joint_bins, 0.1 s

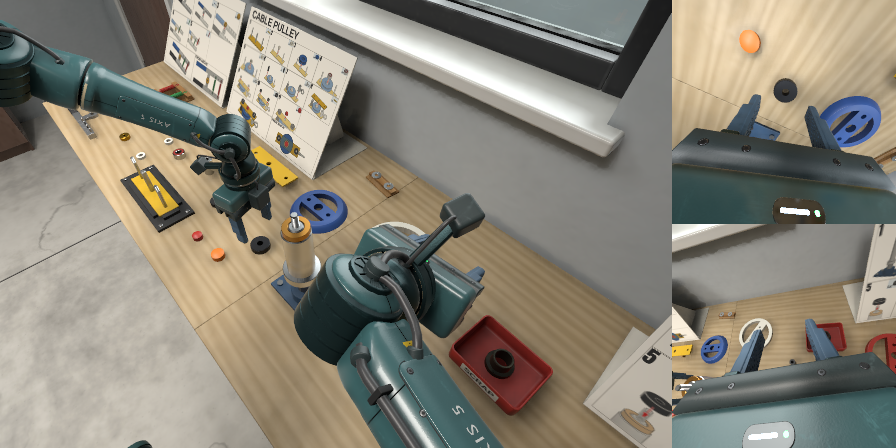R joints 71 59 -83 127 23 -74 -98, 522 -230 292, 82 -7 -57, -9 -100 -2, 58. L joints 85 21 -122 67 -80 58 140, 537 159 76, 0 0 -100, 100 9 0, 63. Torso joints 482. Base. Camera 242 -299 654, 51 42 -75, 61 -79 -3

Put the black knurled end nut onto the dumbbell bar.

128 128 128 128 128 128 128 134 128 128 128 128 128 128 128 145 128 128 128 128
